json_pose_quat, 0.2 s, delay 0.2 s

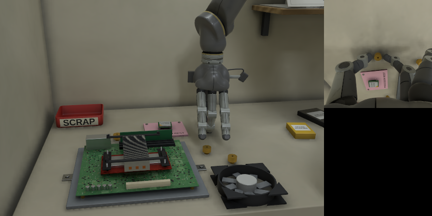R 570 -132 26, -1 4 -100, -52 86 4, 30, tips 0 -28 175, 30 124 158, 0 25 178, -30 124 157. Base. Camera 202 707 398, 50 -80 -34, -85 -53 0
{"arm": {"position": [0.570, -0.132, 0.026], "rotation": [0.002, -0.268, 0.963, 0.019], "gripper": 0.030, "thumb": [0.000, -0.028, 0.175], "index": [0.030, 0.124, 0.158], "middle": [0.000, 0.025, 0.178], "ring": [-0.030, 0.124, 0.157]}, "base": [0.000, 0.000, 0.000]}

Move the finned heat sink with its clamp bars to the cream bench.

{"arm": {"position": [0.569, -0.132, 0.054], "middle": [0.000, 0.026, 0.178]}}
